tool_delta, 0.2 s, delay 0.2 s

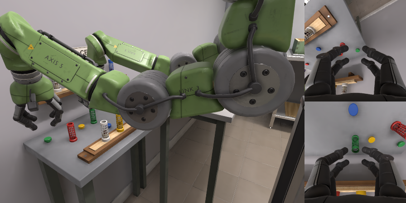R -260 290 708, -29 94 19, -55 0 -84, 33, tips 18 -24 146, 18 24 147, -18 25 147, -18 -25 146. L -326 251 473, -16 94 30, -89 0 -46, 33, tips 19 24 146, 18 -24 146, -18 -24 146, -18 24 146. Base. Camera 1191, 0 38 92, 100 1 0

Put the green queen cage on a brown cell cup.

R493501521500500500501i500500500m500501500r500500500 L500500500500500500499t500501500i500501500m500500500r500500500 B500500500
